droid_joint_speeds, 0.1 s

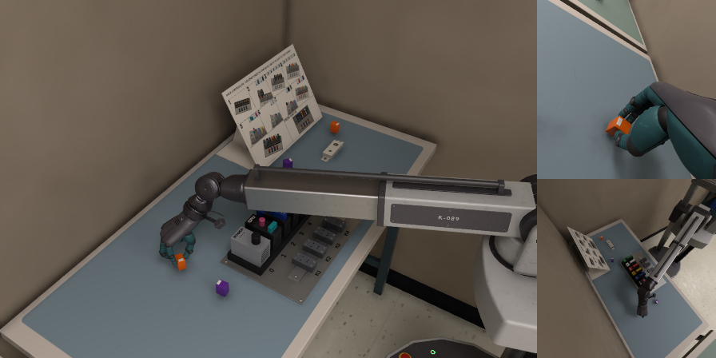R joints -1 83 304 28 -57 -51, 901 102 46, 0 0 -100, 74 67 0, 20, tips 15 30 122, 24 65 123, 6 64 123, -9 32 78, -18 32 70. Torso joints 698. Base. Camera 448 968 1142, 18 -74 -65, -97 -24 1

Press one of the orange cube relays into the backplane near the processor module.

[0.00, 0.00, 0.000, 0.00, 0.00, 0.00, 0.82, 0.000, 0.000, 0.000, 0.001, 0.017, 0.002, 0.000, 0.000, 0.000, 0.000, 0.000, 0.000, 0.000, 0.000, 0.000, 0.000, 0.000, 0.000, 0.00]
